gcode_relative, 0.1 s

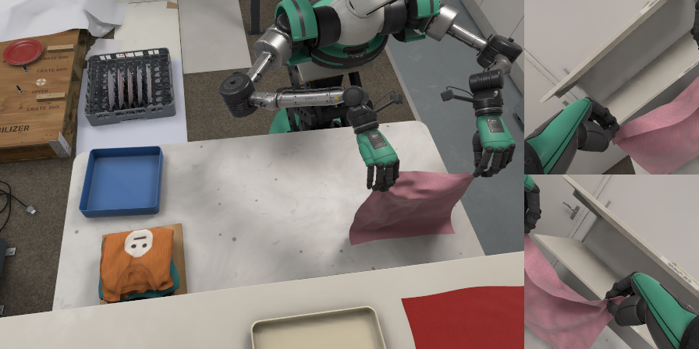R 658 -167 260, 41 3 -91, 91 7 41, 0, tips 14 51 120, 25 54 125, 4 56 125, -12 51 122, -28 53 109. L 690 82 259, 40 -10 -91, -88 22 -41, 0, tips 15 -53 119, 23 -55 125, 4 -55 124, -12 -52 122, -28 -54 109. Base. Camera 1049 -610 1093, -51 17 -85, 29 96 2

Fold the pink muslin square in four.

G4 P0
